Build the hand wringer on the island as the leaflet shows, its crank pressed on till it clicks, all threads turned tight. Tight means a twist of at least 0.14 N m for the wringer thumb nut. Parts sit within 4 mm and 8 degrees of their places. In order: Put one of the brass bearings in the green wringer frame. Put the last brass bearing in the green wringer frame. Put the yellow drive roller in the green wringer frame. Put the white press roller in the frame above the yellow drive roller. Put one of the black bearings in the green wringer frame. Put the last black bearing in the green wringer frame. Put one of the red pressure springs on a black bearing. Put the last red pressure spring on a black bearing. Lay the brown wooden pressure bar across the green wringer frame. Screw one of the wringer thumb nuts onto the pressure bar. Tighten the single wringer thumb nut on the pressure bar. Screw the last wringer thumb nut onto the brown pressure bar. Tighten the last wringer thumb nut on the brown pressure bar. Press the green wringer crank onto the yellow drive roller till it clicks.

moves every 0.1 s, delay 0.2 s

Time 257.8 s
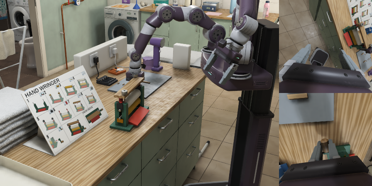C524 R495694689500600500593500464023e535580696 L575620566455589502455475586094e616532620

R505511502
R506513501500499500508
R509514498
R512515497
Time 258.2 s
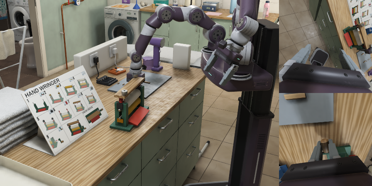C524 R495696690499600499593500463023e534582697 L575620565455589503455474585094e616532620

R515513496500500500508
R518510495
R520507494
R518503494
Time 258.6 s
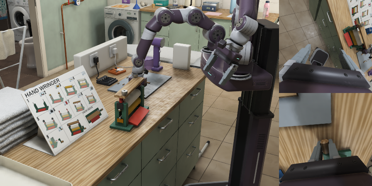C524 R498703689499600499593501463024e534585696 L575620565455589503455475586094e616532620

R515500495
R510499496500499500500
hold
hold
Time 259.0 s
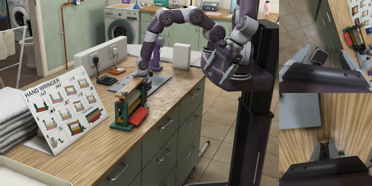C524 R505705687499600499593501463024e535585694 L575620565455589503455475586094e616532620

hold
hold
R501499500500500500518
hold
hold
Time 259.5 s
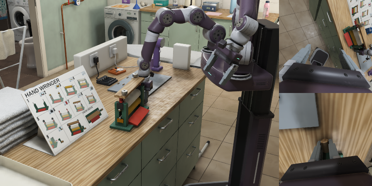C524 R506705686499600499593500463024e535585693 L575620565455589503455475586094e616532620

hold
hold
hold
hold
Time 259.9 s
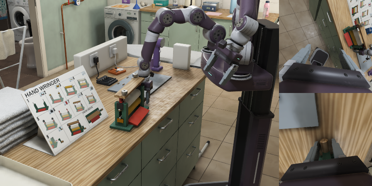C524 R506705686500600499593500463042e535585693 L575620565455589503455475586094e616532620

hold
hold
hold
hold
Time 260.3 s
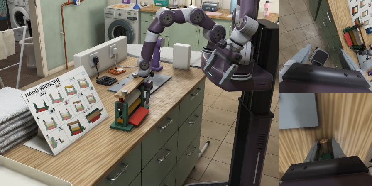C524 R506705686500600499593500463042e535585693 L575620565455589503455475586094e616532620

R503496505
R505492510
R508486518
R512479524500500500506
R516472527
R519467526500500500507
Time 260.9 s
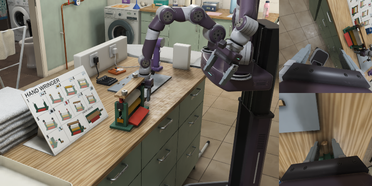C524 R508702690499600499593500463042e536581696 L575620565455589503455474586094e616532620

R521463523
R522461520500500500507
R522461519
R522461519501500499506
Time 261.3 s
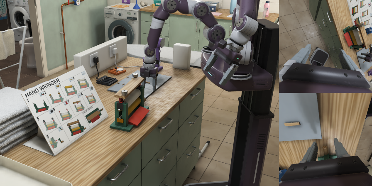C524 R515689701498600499593501463055e543567704 L575620565455589503455475586094e616532620

R521464518
R518468515
R513477511500500499500
R508486507
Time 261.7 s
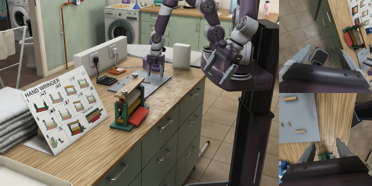C524 R525672709498600499593501463068e556553709 L575620565455589503455475586094e616532620

R504493504
R501497501500500499503
hold
hold
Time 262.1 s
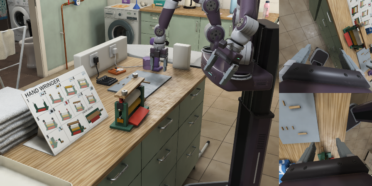C524 R528665712499600499593501463068e562547711 L575620565455589503455475586094e616532620

hold
hold
hold
hold
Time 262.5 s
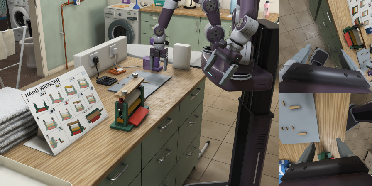C524 R528665712499600499593500463071e562547711 L575620565455589503455475586094e616532620

hold
hold
hold
hold
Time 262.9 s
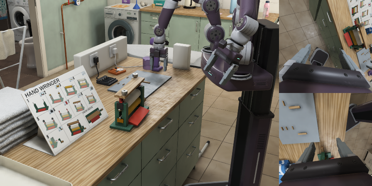C524 R528665712499600499593500463071e562547711 L575620565455589503455475586094e616532620

hold
hold
hold
hold
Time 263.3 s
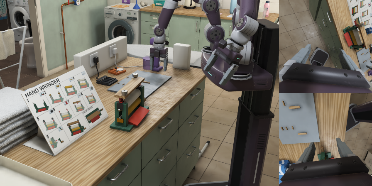C524 R528665712499600499593500463071e562547711 L575620565455589503455475586094e616532620

done
